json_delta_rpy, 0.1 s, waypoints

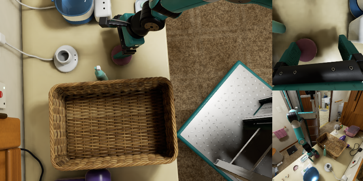R 736 222 46, 35 48 -80, 81 -59 0, 94. Camera 500 393 1012, 9 -9 -99, -75 -66 0

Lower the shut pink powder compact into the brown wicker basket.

{"arm": {"position": {"x": -32.6, "y": 23.0, "z": 0.9}, "rotation": {"roll": 0.0, "pitch": -0.2, "yaw": 0.3}}}
